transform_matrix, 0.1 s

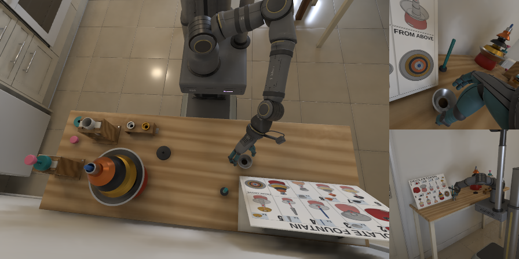R 474 181 43, 35 14 -93, 48 -88 5, 68, tips 12 -1 105, 18 79 106, 3 80 106. Base. Camera 642 74 823, -33 -11 -94, -8 99 -8
matrix: 0.805 0.481 0.348 0.474 0.463 -0.875 0.139 0.181 0.371 0.049 -0.927 0.043; gripper: 0.068; thumb: 0.012 -0.001 0.105; index: 0.018 0.079 0.106; middle: 0.003 0.080 0.106
base: 0.000 0.000 0.000

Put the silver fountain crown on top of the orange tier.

matrix: 0.804 0.482 0.349 0.480 0.464 -0.875 0.140 0.183 0.373 0.049 -0.927 0.021; gripper: 0.062; thumb: 0.012 0.003 0.105; index: 0.018 0.075 0.106; middle: 0.003 0.075 0.106
